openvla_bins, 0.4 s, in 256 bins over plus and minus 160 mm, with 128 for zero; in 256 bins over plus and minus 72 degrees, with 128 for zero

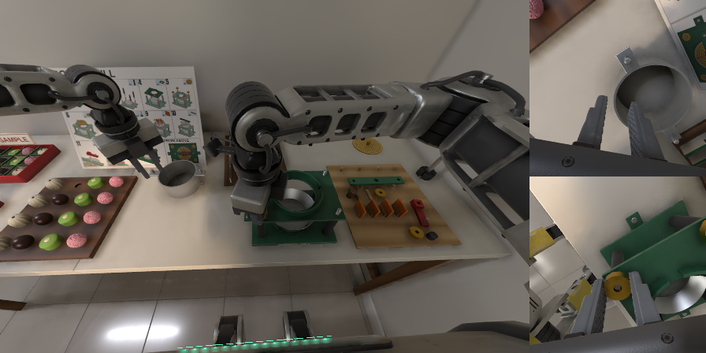R -9 71 357, 1 66 75, 28 -72 63, 27. L -296 -17 463, 0 65 76, 70 -54 46, 25. Base. Camera 1292, 0 -66 -75

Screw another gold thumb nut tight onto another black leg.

128 128 128 129 179 188 39 128 128 128 128 128 128 58 128 128 128
